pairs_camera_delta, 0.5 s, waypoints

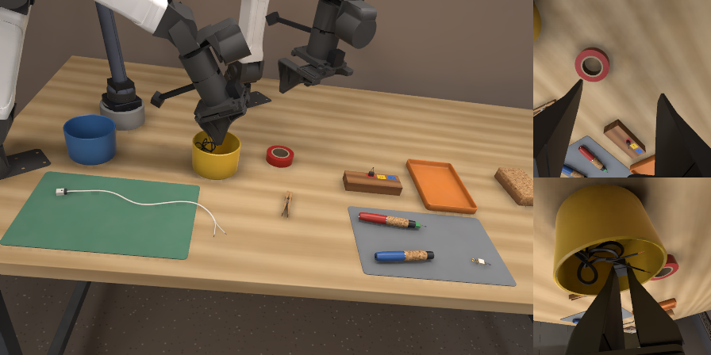R -101 -81 919, 37 71 60, 13 -68 72, 11. L 62 -202 961, -18 77 61, 73 -31 60, 75. Camera 1379, 13 -80 -59

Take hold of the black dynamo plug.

R: position x=-36 y=-13 z=-84 rotation rx=-2.9 ry=+6.2 rz=+0.2 grip=-9 | L: position x=+0 y=+0 z=-1 rotation rx=+0.0 ry=-0.2 rz=-0.2
